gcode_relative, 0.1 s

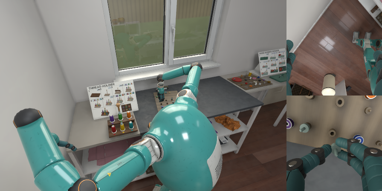R 387 -455 71, 1 0 -100, -85 53 0, 6, tips 0 -12 145, 12 10 147, -12 11 146. L 315 484 358, 0 0 -100, 0 -100 0, 126, tips 0 75 145, 12 -74 147, -12 -74 147. Base. Camera -195 528 892, 52 -65 -56, -80 -60 -6

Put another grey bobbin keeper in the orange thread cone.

T1 G91 G1 X5.1 Y21.1 Z12.0 A0.0 B0.0 C1.5 S0.0
